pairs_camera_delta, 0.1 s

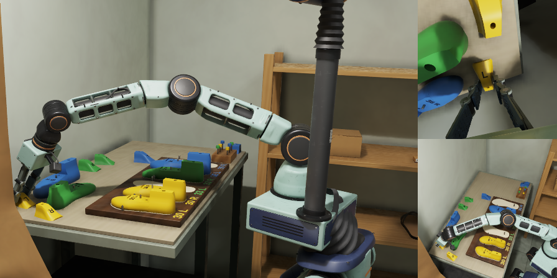R -545 157 1322, -49 78 38, -40 19 -90, 30. Base. Camera 507, 3 -98 -22

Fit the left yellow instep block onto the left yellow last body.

position x=+4 y=-22 z=-5 rotation rx=-3.2 ry=+4.6 rz=+0.3 grip=-30 | base forward=+0 left=+0 turn_left=+0.0
